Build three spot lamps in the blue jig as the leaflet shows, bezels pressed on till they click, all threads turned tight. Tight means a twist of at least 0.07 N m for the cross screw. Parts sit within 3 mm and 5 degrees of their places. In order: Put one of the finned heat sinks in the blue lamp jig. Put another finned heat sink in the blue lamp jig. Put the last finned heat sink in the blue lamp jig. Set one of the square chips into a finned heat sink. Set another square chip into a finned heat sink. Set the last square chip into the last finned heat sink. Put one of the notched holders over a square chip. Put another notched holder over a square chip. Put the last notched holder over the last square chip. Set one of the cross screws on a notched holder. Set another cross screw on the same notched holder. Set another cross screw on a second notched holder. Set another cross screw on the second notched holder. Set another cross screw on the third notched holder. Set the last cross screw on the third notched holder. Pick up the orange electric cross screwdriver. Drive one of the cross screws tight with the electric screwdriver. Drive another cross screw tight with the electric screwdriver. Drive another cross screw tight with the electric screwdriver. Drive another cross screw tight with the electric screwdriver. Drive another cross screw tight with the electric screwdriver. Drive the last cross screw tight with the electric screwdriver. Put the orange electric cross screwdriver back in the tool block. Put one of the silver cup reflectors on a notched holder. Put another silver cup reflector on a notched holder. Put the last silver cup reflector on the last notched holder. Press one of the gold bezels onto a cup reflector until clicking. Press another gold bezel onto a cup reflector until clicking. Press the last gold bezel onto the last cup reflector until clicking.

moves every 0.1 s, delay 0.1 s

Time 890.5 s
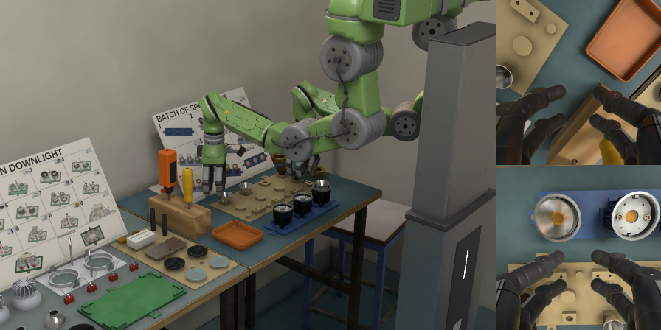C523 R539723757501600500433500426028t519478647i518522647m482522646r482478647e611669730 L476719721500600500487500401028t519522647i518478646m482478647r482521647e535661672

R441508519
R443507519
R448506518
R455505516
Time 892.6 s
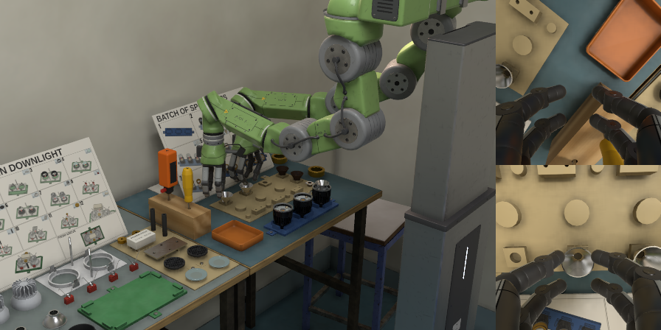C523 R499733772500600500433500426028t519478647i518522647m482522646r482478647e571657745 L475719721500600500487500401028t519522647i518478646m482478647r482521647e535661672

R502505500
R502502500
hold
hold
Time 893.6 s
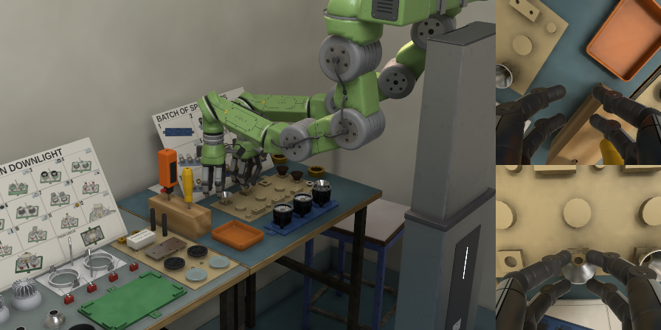C523 R499736772500600500433500426013t519486647i518516647m482516647r482484647e570658745 L475719721500600500487500401028t519522647i518478646m482478647r482521647e535661672

hold
R501496500m500491498r500510497
R501492500
R503484498i500491497
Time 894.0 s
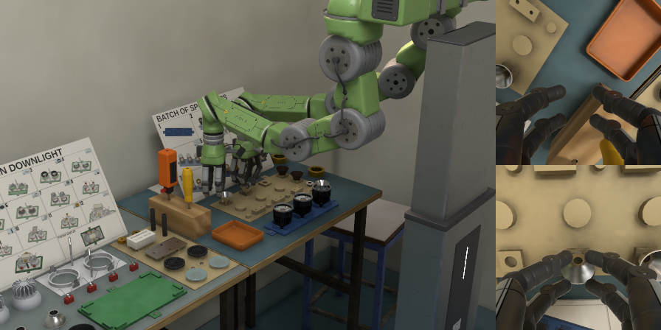C523 R499735772500600500433500426012t519487646i518515646m482515646r482483646e570658745 L475719721500600500487500401028t519522647i518478646m482478647r482521647e535661672

R507475495
R515472488
R524474479
R533480472
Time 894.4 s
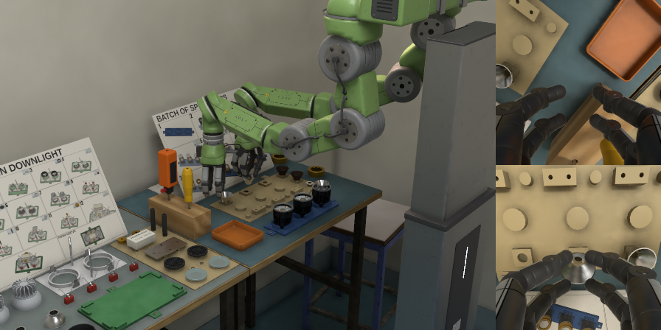C523 R502726770499600500433500426012t519487646i518515646m482515647r482484647e575659743 L475719721500600500487500401028t519522647i518478646m482478647r482521647e535661672

R540487466
R544491463
R545493461
R545494461
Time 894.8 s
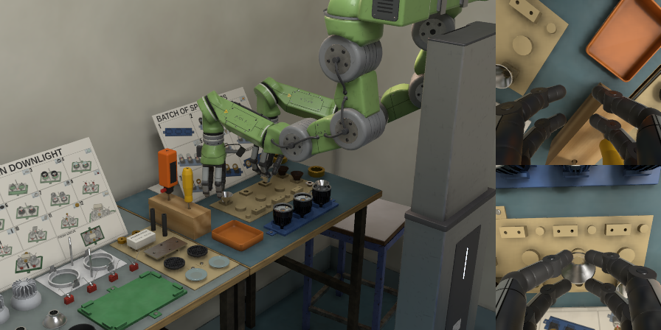C523 R517719755499600501433500426012t519487646i518515646m482515647r482484647e592666734 L476719721500600500487500401028t519522647i518478646m482478647r482521647e535661672

R545494462
R540496466
R534500471
R524504480
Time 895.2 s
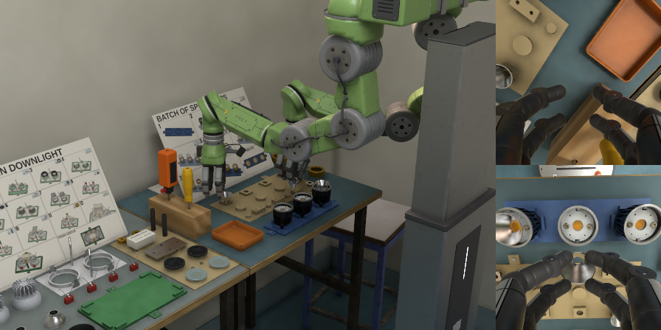C523 R535717739499600501433500426012t519487646i518515646m482515647r482484647e611669727 L476719721500600500487500401028t519522647i518478646m482478647r482521647e535661672

R512506490
R504505496
hold
hold
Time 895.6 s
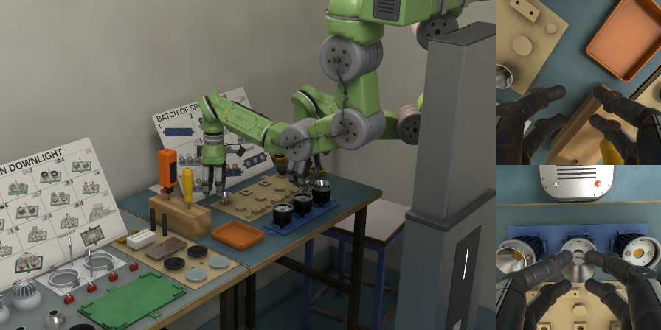C523 R541719733500600500433500426012t519487646i518515646m482515647r482484647e617671726 L476719721500600500487500401028t519522647i518478646m482478647r482521647e535661672

R501500500
hold
hold
hold
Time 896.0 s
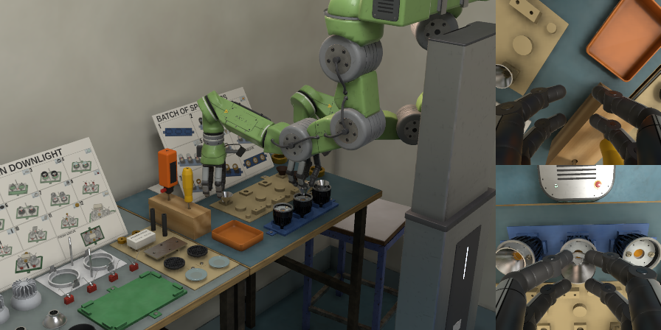C523 R541719733500600500433500426012t519487646i518515646m482515647r482484647e617671726 L476719721500600500487500401028t519522647i518478646m482478647r482521647e535661672

R501503499e501494500 Le499501500
R501506499
R501509499
R501510500
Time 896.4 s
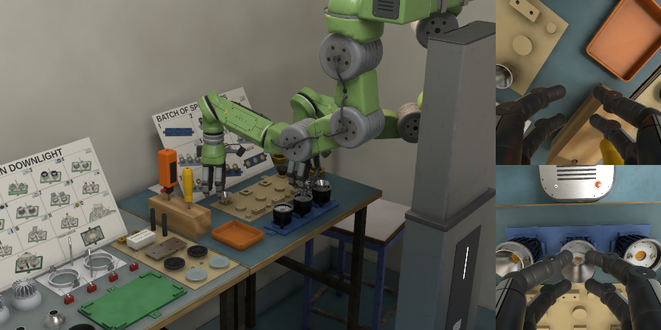C523 R541721733500600500433500426012t519487646i518515646m482515647r482484647e617669726 L476719721500600500487500401028t519522647i518478646m482478647r482521647e535662672

R501508500
R501505500
hold
hold
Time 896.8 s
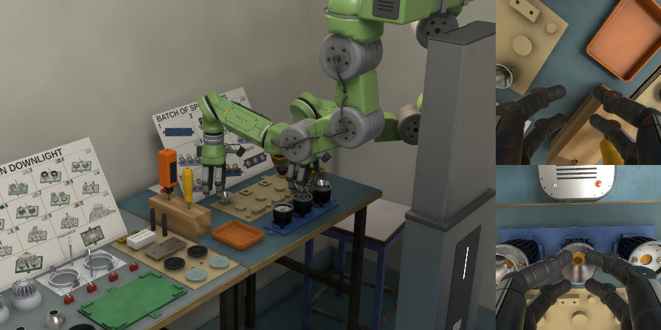C523 R541724733500600500433500426012t519487646i518515646m482515647r482484647e618671726 L476719721500600500487500401028t519522647i518478646m482478647r482521647e535662672

R501500499
hold
Rt499504499m500492497
Rt499498500i500498499m500499499r500503499
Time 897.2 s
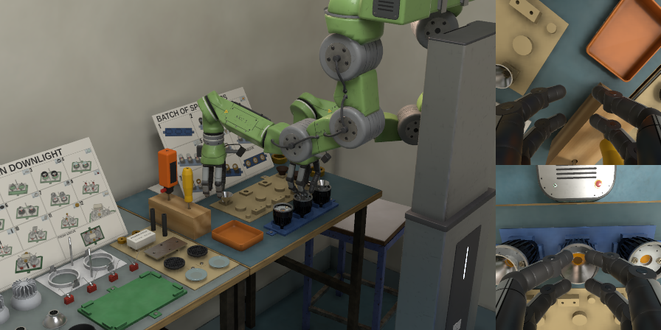C523 R541724733500600500433500426012t519487646i518515646m482515647r482484647e618671726 L476719721500600500487500401028t519522647i518478646m482478647r482521647e535662672

Rt499485501i500512500m500512500r500490500
Rt499477500i500521500m500521500r500481500
Rt500478500i500522500m500522500r500478500
R501499500t500488500i500514500m500514500r500486500
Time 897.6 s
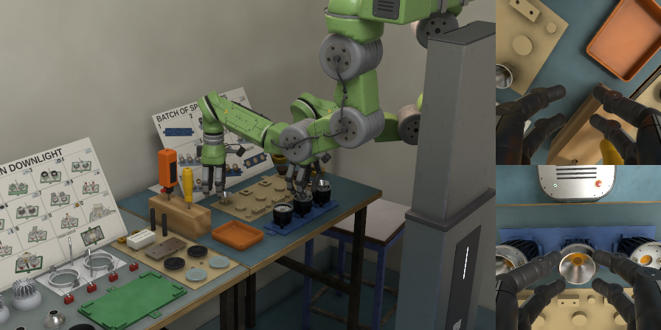C523 R541724733500600500433500426041t518470647i518527647m482527647r482473647e618671726 L476719721500600500487500401028t519522647i518478646m482478647r482521647e535662672

hold
hold
L501499501500501500500
L502501505500503500500
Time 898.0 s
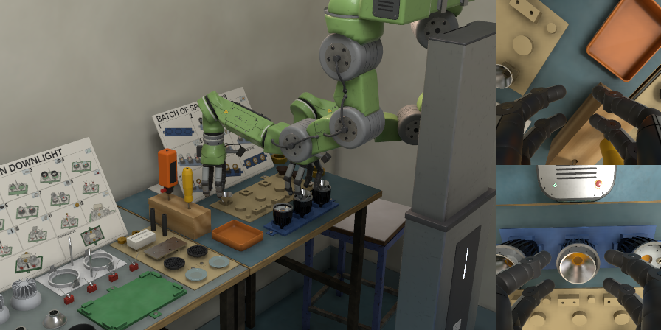C523 R541724733500600500433500426058t518463647i518537646m482537647r482463647e618671726 L476719721500600500487500401028t519522647i518478646m482478647r482521647e535662672

R501499500 L504503511500506500500
R501496500 L506507524500513500500
R501492502 L508510537500520501500
R500490513 L510512547501524501500
